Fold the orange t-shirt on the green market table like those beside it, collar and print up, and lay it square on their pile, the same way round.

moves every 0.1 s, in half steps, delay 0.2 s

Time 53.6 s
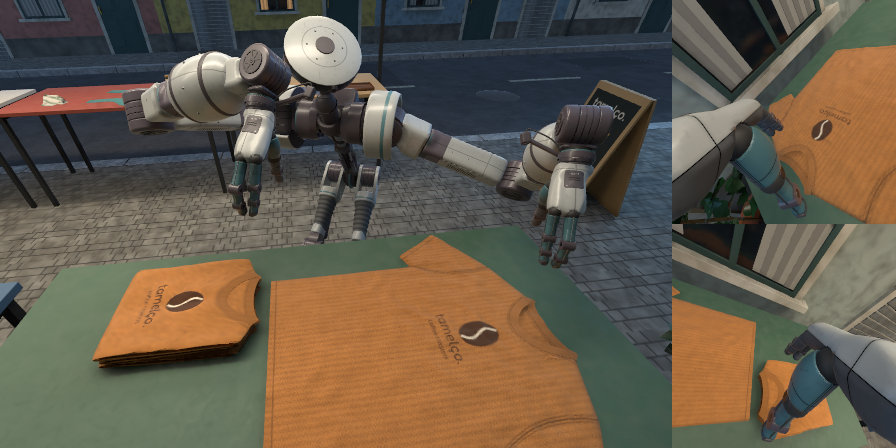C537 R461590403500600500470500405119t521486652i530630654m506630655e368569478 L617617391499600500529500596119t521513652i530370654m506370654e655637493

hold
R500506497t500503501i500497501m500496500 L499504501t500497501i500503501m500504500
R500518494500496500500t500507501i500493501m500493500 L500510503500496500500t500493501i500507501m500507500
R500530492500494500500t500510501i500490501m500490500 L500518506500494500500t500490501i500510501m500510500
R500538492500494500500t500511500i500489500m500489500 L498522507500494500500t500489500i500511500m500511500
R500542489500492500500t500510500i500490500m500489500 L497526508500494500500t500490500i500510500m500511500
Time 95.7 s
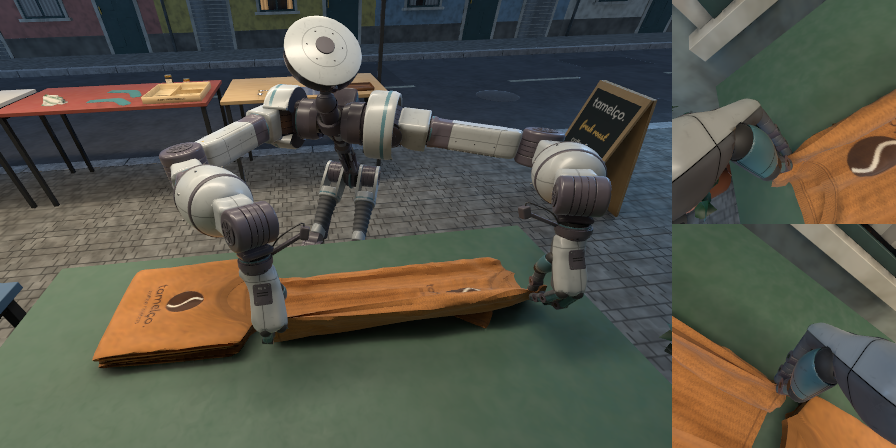C537 R468650358495594535512535407000t520547654i530559654m505561654e396600455 L618650378496594535488465593000t520455653i528435655m506436654e660604489

R501508486 L502508485
R500504492
hold
L500500500
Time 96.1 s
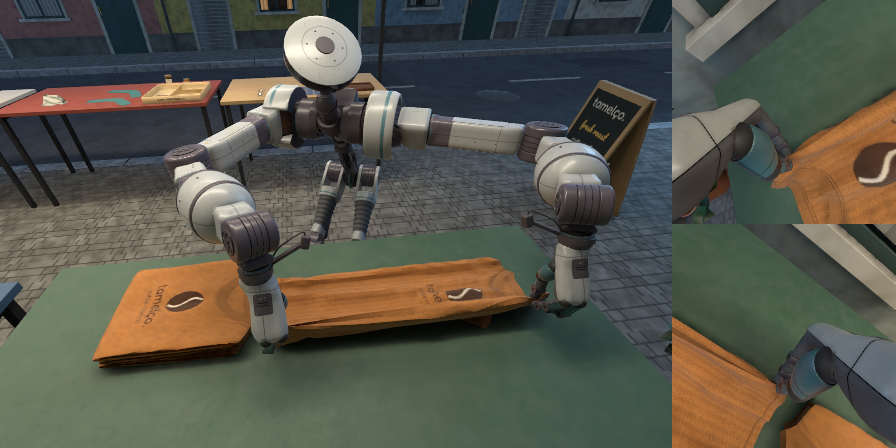C537 R468651355495594534512535407000t520547654i530559654m505561654e398601453 L619652375496594535488465593000t520455653i528435655m506436654e659599487

hold
R500500500
hold
hold
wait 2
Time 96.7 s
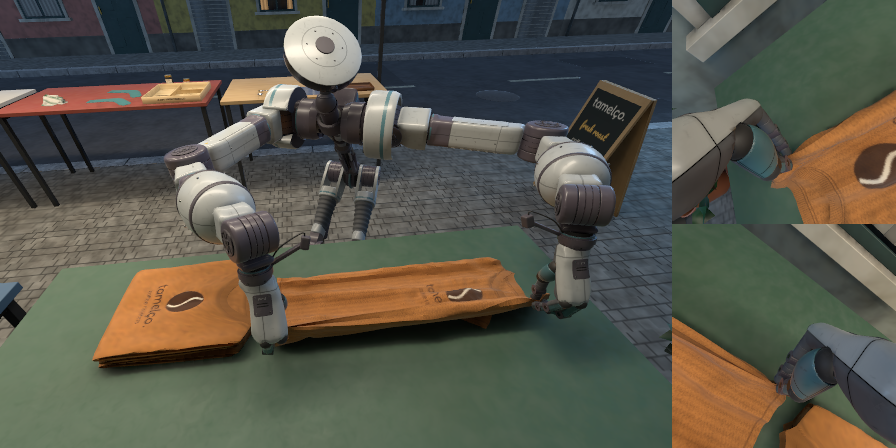C537 R469651355495594534512534407000t520547654i530559654m505561654e398601453 L619652375496594534488466593000t520455653i528435655m506436654e659600487

R502504496 L500502497
R500508492 L500506492
R502512487 L502512487
R501512486 L502514485
R501516483 L504516483
R501518480 L502518482
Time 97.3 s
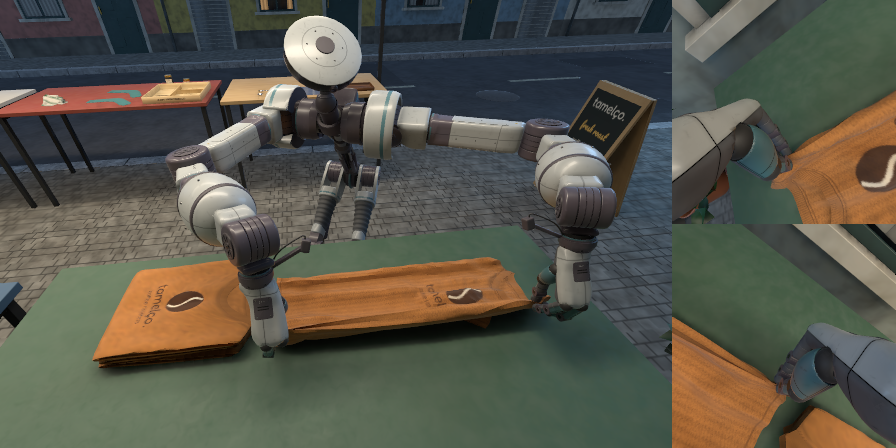C537 R469653353495594534512535407000t520547654i530559654m505561654e401602452 L619653373496594534488465593000t520455653i528435655m506436654e658596486

R502520482 L502520482
R502520482 L502522482499500501500
R502520482499500499500 L505522482
R502520482 L502520482
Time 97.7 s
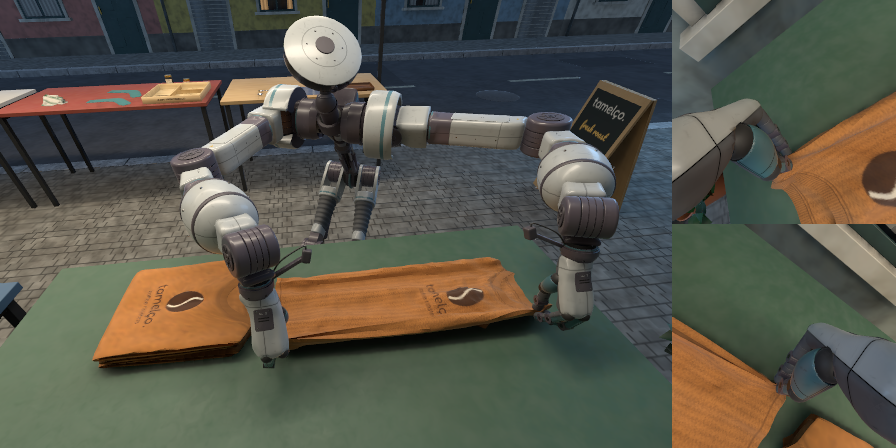C537 R469657350495594535512535407000t520547654i530559654m505561654e404603451 L619657369496594535488465593000t520455653i528435655m506436654e657591483

R501520486 L501520486
R500520489 L502518487
R500516492 L503516492
R502512493 L502510493
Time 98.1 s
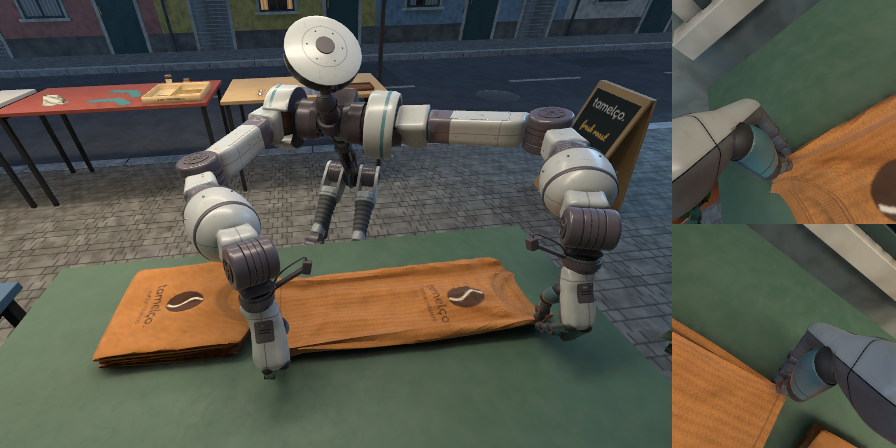C537 R470661346496594534512534407000t520547654i530559654m505561654e407606450 L620661366495594534488466593000t520455653i528435655m506436654e655588480

L500506497
hold
hold
hold
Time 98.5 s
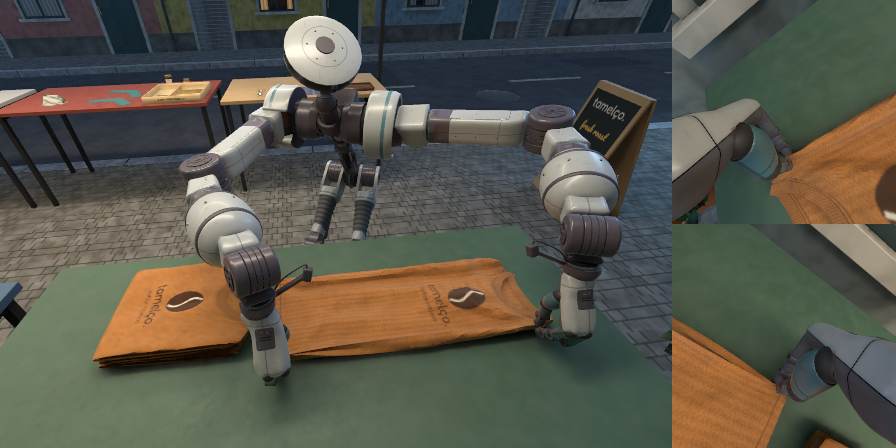C537 R470663345496594534512534407000t520547654i530559654m505561654e408606450 L620663365495594534488466593000t520455653i528435655m506436654e654587479

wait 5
R500500497t505533486i498483492m502492495 L502500496t505468487i501521491m500509496
R500500494t503515494i499498498m501503498 L502500493t503484493i501507496m500497498
R502500493t502492498i500519501m501517500 L502500493t501506499i502487500m500487500
R502498493t501482500i500527501m500523501 L500498494t501518500i503477500m501482500
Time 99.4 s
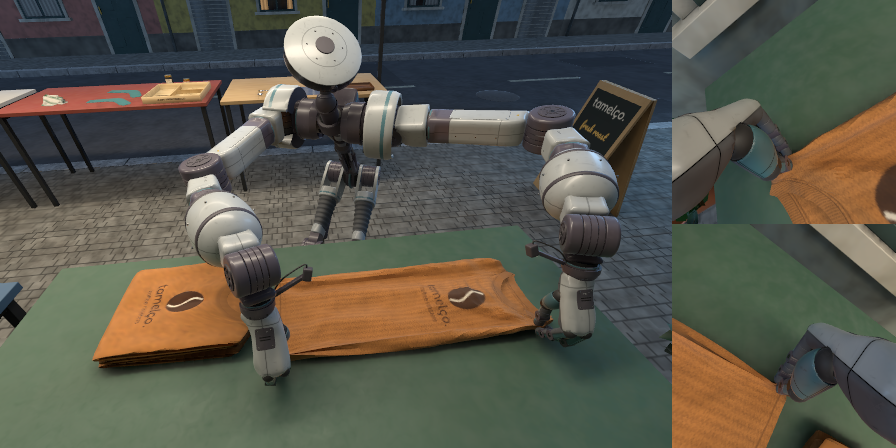C537 R470663345496594534512534407000t520547654i531559654m505562654e409606449 L620663364495594534488466593000t520455653i527435655m506437654e654586479

R500498494t501475501i499524501m500519500 L500496494t501521501i502476500m500482500
R500496494t500483501i500516500m500514500 Lt500516501i501485500m500485501
Rt500493500m500506500 L500496497t500505500i500495500
R500496497 L500496497i500501500m500496501
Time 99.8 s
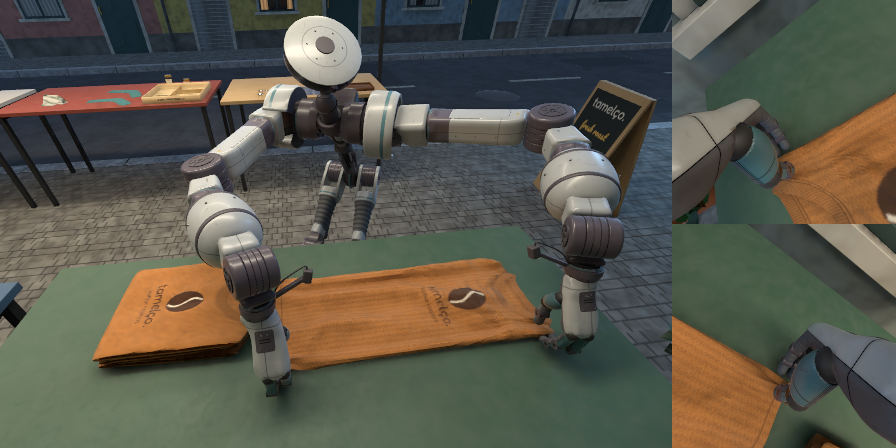C537 R470663344496594534512534407035t522530653i530585655m506584654e410606449 L620663363495594534488466593036t521471653i530412655m506417654e653585478

R501496499t500501500 L500496497t500499500i500501500
R500494497 L500496497
R500492497 L500492497
R500490497 L500490497
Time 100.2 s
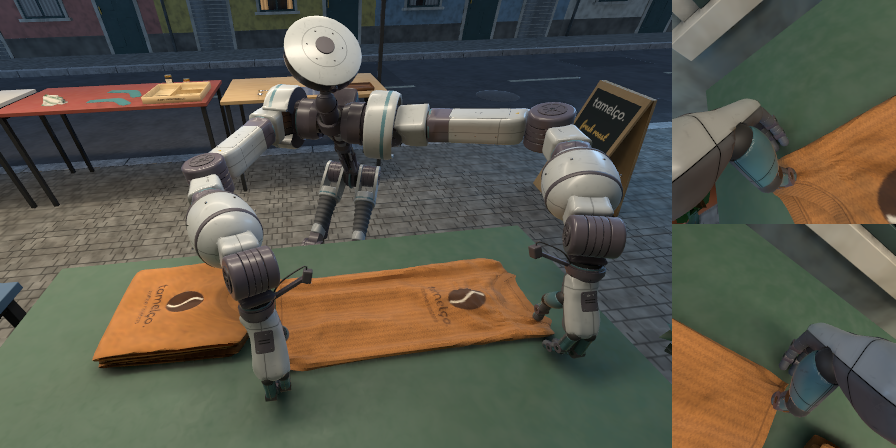C537 R470662343496594534512534407042t522527653i530589654m506589654e411605449 L620662363495594534488466593042t521473653i530411655m506411655e653584477

R500488500 L500486500
R500484500 L500484500
R499474501 L500476500
R500466503 L500466503
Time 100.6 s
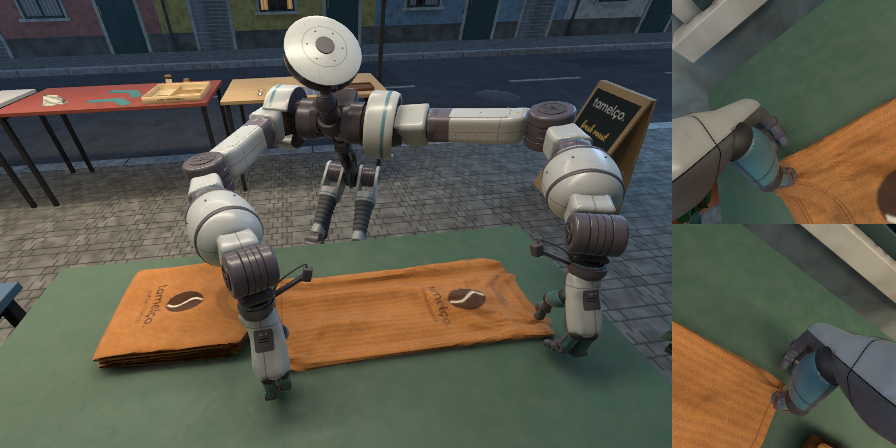C537 R470660343496594534512534407041t522527653i530589654m506589654e411604449 L620660362495594534488466593042t521473653i530411655m506411655e653584477

R500456506 L500454506
R500448508 L500448508
R498442510 L500442511
R497446511 L498448513
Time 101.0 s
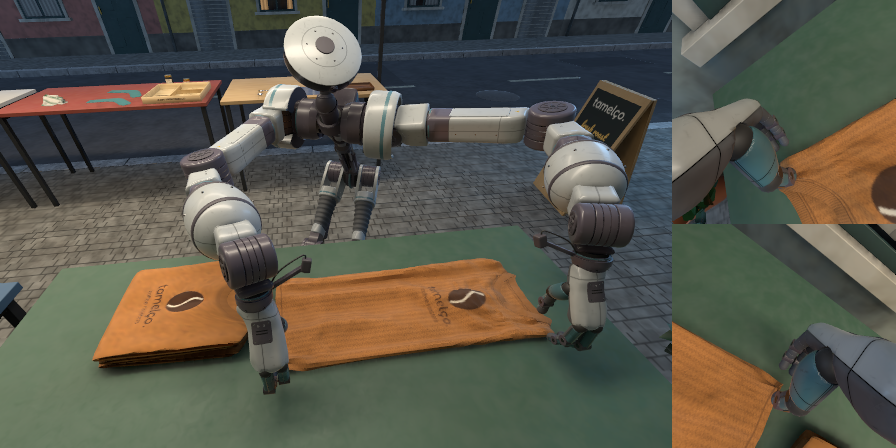C537 R470652343496594534512534407041t522527653i530589654m506589654e410600449 L620652363495594534488466593042t521473653i530411655m506411655e654583479

R498464507 L498466507
hold
L500500500
hold
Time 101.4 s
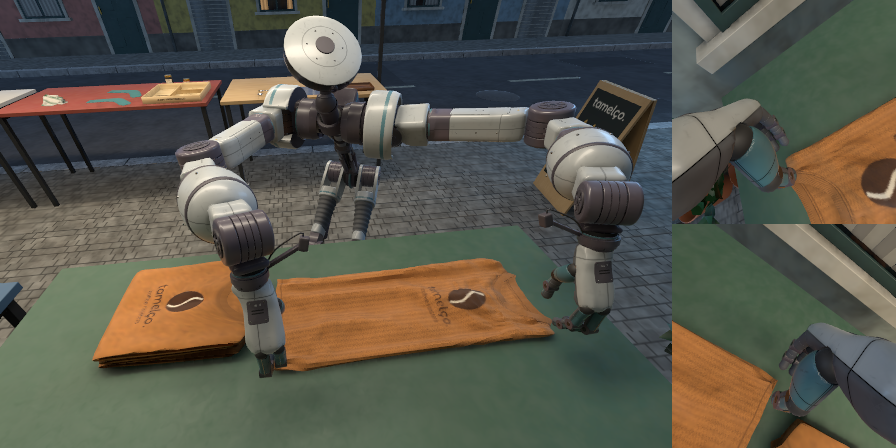C537 R470643345496594534512534407041t522527653i530589654m506589654e409596449 L620643365495594533488466593042t521473653i530411655m506411655e654583480

hold
hold
R501500501 L500500500
R503500500500502500500
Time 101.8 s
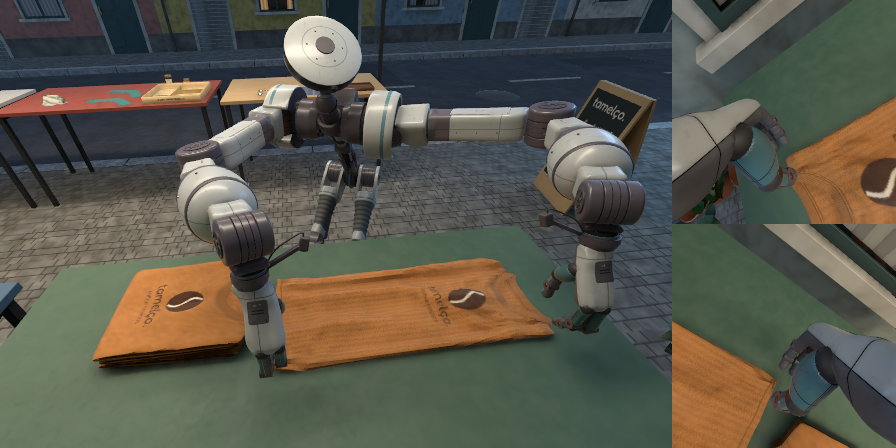C537 R470644345496594534512534407041t522527653i530589654m506589654e409596449 L620644365495594534488466593042t521473653i530411655m506411655e654583480

R506500500500504497500
R508498500500508497500
R510500502500510494500
R513498502500512494500
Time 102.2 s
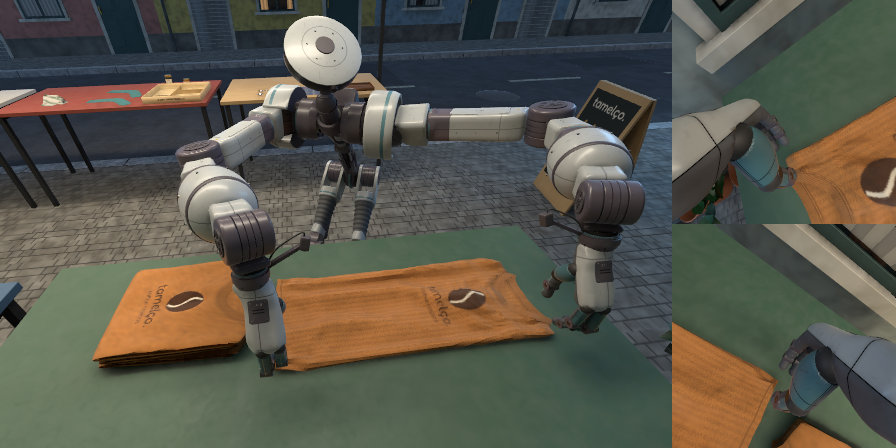C537 R471643345498594534511534407041t522527653i530589654m506589654e409596449 L620644365495594534488466593042t521473653i530411655m506411655e654583480

R514500501502512493500
R518498502502514493500
R520500501500518492500e500494497
R521498502500520492500
